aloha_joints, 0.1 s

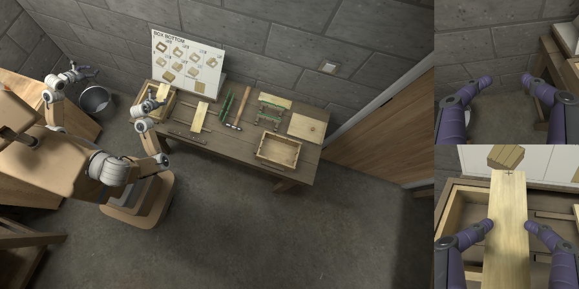R joints 21 14 -36 110 6 -80 119, 504 -163 142, 70 6 -71, 8 -100 0, 42, tips 0 -26 145, 0 32 146. L joints 12 -8 6 121 -20 -77 96, 518 231 217, 81 -11 -57, -13 -99 0, 39, tips 0 28 146, 0 -28 147. Torso joints 578. Base. Camera -24 -718 1385, 29 12 -95, 34 -94 -1
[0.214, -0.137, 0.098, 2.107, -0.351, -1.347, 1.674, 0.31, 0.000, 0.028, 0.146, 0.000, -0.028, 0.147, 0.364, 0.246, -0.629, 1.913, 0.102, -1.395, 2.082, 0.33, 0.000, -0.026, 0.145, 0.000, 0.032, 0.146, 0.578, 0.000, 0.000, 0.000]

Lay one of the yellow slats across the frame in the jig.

[0.213, -0.138, 0.099, 2.108, -0.352, -1.348, 1.673, 0.31, 0.000, 0.029, 0.147, 0.000, -0.028, 0.147, 0.549, 0.245, -0.939, 1.820, 0.248, -1.464, 2.263, 0.22, 0.000, -0.002, 0.135, 0.000, -0.005, 0.131, 0.578, 0.000, 0.000, 0.000]
